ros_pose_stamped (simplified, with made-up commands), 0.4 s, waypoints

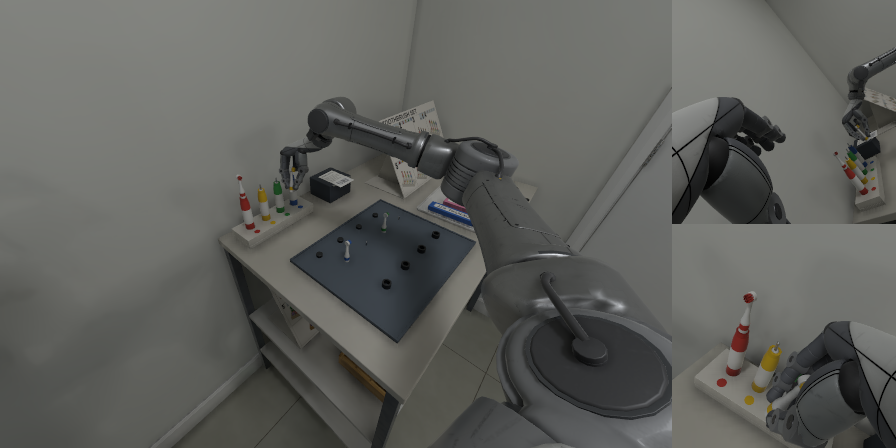R 774 -305 178, -9 23 -97, 91 41 1, 3, tips 17 39 133, 26 60 135, 6 57 136, -11 47 60. L 561 225 369, 42 -51 -75, -44 61 -66, 104, tips 9 10 133, 25 -112 135, 6 -113 135, -11 -113 131. Base. Head -32 37. Camera 130 -47 556, 67 -42 -61, -53 -85 0
right_pose: {position: {x: 0.7744, y: -0.3049, z: 0.1782}, orientation: {x: -0.540, y: -0.833, z: -0.073, w: 0.099}}
right_gripper: {position: 0.0035}
right_thumb: {thumb_x: 0.0167, thumb_y: 0.0388, thumb_z: 0.1335}
right_index: {index_x: 0.0259, index_y: 0.0596, index_z: 0.1350}
right_middle: {middle_x: 0.0065, middle_y: 0.0574, middle_z: 0.1357}
right_ring: {ring_x: -0.0108, ring_y: 0.0468, ring_z: 0.0602}
left_pose: {position: {x: 0.5612, y: 0.2248, z: 0.3694}, orientation: {x: -0.293, y: 0.889, z: -0.328, w: 0.127}}
left_gripper: {position: 0.1037}
left_thumb: {thumb_x: 0.0088, thumb_y: 0.0100, thumb_z: 0.1331}
left_index: {index_x: 0.0249, index_y: -0.1124, index_z: 0.1349}
left_middle: {middle_x: 0.0065, middle_y: -0.1126, middle_z: 0.1353}
left_ring: {ring_x: -0.0114, ring_y: -0.1132, ring_z: 0.1313}
base: {forward: 0.0000, left: 0.0000, turn_left: 0.000}
head: {pan: -0.560, tilt: 0.647}

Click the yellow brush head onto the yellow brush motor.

right_pose: {position: {x: 0.8293, y: -0.2577, z: 0.2017}, orientation: {x: -0.663, y: -0.739, z: -0.087, w: 0.081}}
right_gripper: {position: 0.0000}
right_thumb: {thumb_x: 0.0157, thumb_y: 0.0587, thumb_z: 0.1265}
right_index: {index_x: 0.0234, index_y: 0.0499, index_z: 0.1312}
right_middle: {middle_x: 0.0054, middle_y: 0.0461, middle_z: 0.1299}
right_ring: {ring_x: -0.0108, ring_y: 0.0469, ring_z: 0.0603}
left_pose: {position: {x: 0.5613, y: 0.2253, z: 0.3692}, orientation: {x: -0.293, y: 0.889, z: -0.328, w: 0.127}}
left_thumb: {thumb_x: 0.0088, thumb_y: 0.0099, thumb_z: 0.1331}
left_index: {index_x: 0.0249, index_y: -0.1125, index_z: 0.1348}
head: {pan: -0.559, tilt: 0.647}
